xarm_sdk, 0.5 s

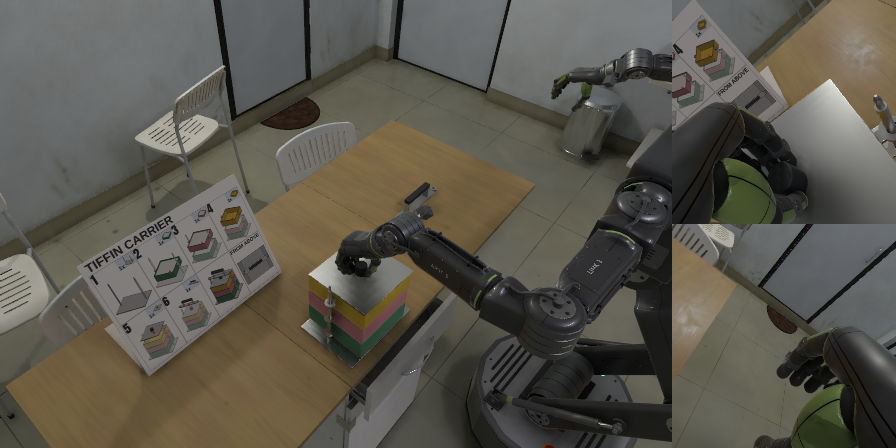R 422 -371 267, 21 -2 -98, 98 0 21, 55, tips 15 12 124, 21 81 126, 4 82 125, -13 82 121, -28 84 110. L 437 524 199, 0 0 -100, -100 -3 0, 21, tips 16 -29 125, 21 -65 125, 4 -64 125, -12 -60 121, -28 -61 109. Base. Camera -43 1105 1058, 50 -52 -69, -71 -71 1
right.set_servo_cartesian([421.5, -371.0, 267.3, 167.6, 0.9, 89.8])
right.set_gripper_position(485)
right.move_thumb(14.8, 11.7, 124.2)
right.move_index(20.8, 81.3, 125.5)
right.move_middle(4.1, 81.7, 125.0)
right.move_ring(-12.6, 82.3, 121.4)
right.move_little(-27.9, 84.1, 109.7)
left.set_servo_cartesian([437.0, 523.8, 198.7, 179.9, -0.2, -88.5])
left.set_gripper_position(182)
left.move_thumb(15.6, -28.8, 124.5)
left.move_index(21.1, -65.0, 125.4)
left.move_middle(4.0, -63.7, 125.0)
left.move_ring(-12.1, -59.6, 121.1)
left.move_little(-27.8, -61.2, 109.1)
base.move(0.0, 0.0, 0.0)

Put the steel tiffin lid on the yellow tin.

right.set_servo_cartesian([421.8, -370.7, 267.4, 167.7, 0.8, 89.8])
right.set_gripper_position(487)
right.move_thumb(14.8, 11.8, 124.2)
right.move_index(20.8, 81.5, 125.6)
right.move_middle(4.1, 81.2, 125.2)
right.move_ring(-12.6, 82.5, 121.4)
right.move_little(-28.0, 84.3, 109.6)
left.set_servo_cartesian([437.5, 523.8, 210.2, 179.6, -0.3, -88.5])
left.set_gripper_position(54)
left.move_thumb(16.2, -40.7, 121.6)
left.move_index(20.6, -57.8, 123.5)
left.move_middle(4.3, -58.1, 122.6)
left.move_ring(-12.1, -59.5, 121.2)
left.move_little(-27.7, -61.7, 109.1)
base.move(0.0, -0.1, 0.0)
